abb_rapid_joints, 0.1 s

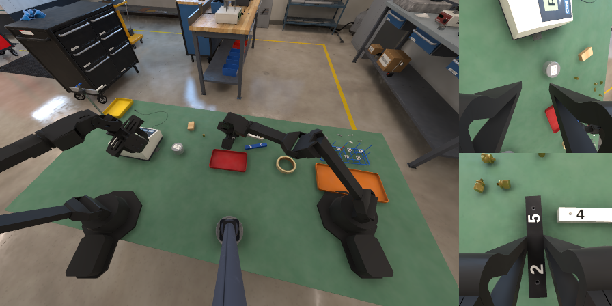R joints 54 55 43 -24 76 -104, 479 -28 878, 40 -13 -91, -29 -96 1, 19. L joints 30 -31 130 0 61 -92, 287 338 1030, 30 -18 -94, 79 -50 35, 36. Head 0 55. Camera -88 0 1508, 57 0 -82, 0 -100 0
T_ROB_R: MoveAbsJ [54.2,54.9,42.5,-24.4,75.8,-104.5], vmax, fine, tool0;
T_ROB_R: g_MoveTo 19.2;
T_ROB_L: MoveAbsJ [30.2,-31.4,129.9,-0.1,61.1,-91.7], vmax, fine, tool0;
T_ROB_L: g_MoveTo 36.2;
Set_head [0.0,55.0];

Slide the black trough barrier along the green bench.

T_ROB_R: MoveAbsJ [55.2,52.8,41.6,-24.4,81.4,-98.2], vmax, fine, tool0;
T_ROB_R: g_MoveTo 9.2;
T_ROB_L: g_MoveTo 35.9;
